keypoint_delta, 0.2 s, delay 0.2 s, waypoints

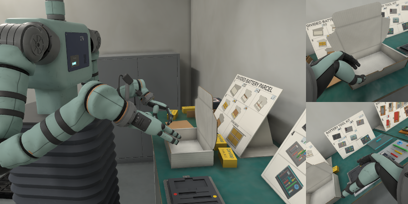R 17 237 635, 39 47 79, 74 36 -57, 81, tips 13 -10 103, 18 89 104, 3 90 105. L 31 354 1018, 9 85 -52, -99 2 -14, 28, tips 13 -21 104, 18 -61 105, 3 -62 105. Base. Camera 463, -1 25 97, 100 4 0

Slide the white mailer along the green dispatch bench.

R501500500 L518512464499506515474510511t500489497i500510498m500507499
